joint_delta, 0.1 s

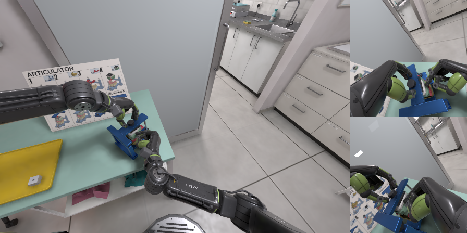R joints 26 2 -75 100 -46 -63 152, 433 185 103, 52 83 -20, 85 -53 0, 0, tips 21 44 81, 19 40 121, 6 44 74, -10 40 66, -22 39 60. L joints 108 65 -113 122 70 -50 41, 456 217 153, 0 -1 -100, -91 42 0, 35, tips 15 -22 124, 24 -72 126, 7 -72 125, -10 -41 65, -22 -39 59. Torso joints 447. Base. Camera 101 8 567, 69 4 -72, 7 -100 0

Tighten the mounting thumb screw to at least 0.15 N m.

R500500500498501500500500t500500500i499503501m500500500r500500501l500500501 L486458518537383365796500t500500500i500499500r500500500l500500500 B500500500
